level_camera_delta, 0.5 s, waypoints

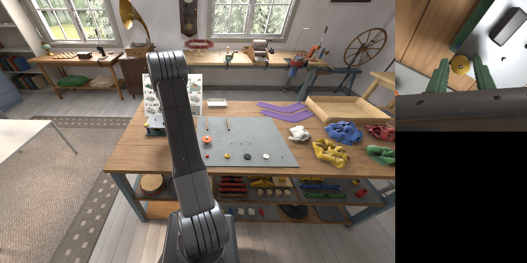R -116 589 734, 0 100 0, -63 0 78, 35. Base. Head 3 41. Camera 679, 0 66 75, 100 0 0

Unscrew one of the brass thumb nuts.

R500500500500636500500 B500500500 E499500
